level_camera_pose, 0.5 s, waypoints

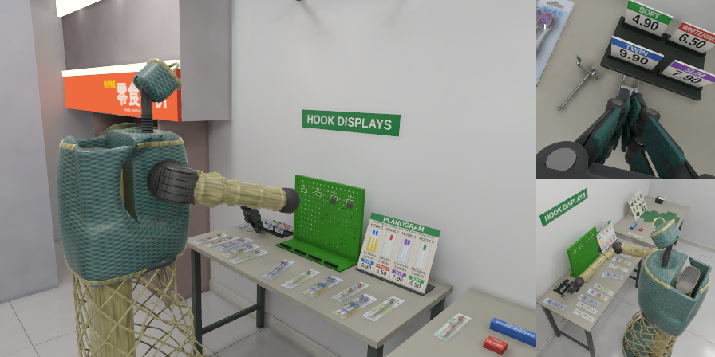R -36 758 2160, 37 85 38, 72 0 -69, 2. Base. Camera 798, 0 21 98, 100 -2 0
R491689790537585538572500431002 B500500500

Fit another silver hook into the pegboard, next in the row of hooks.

R507658767542582540570499429000
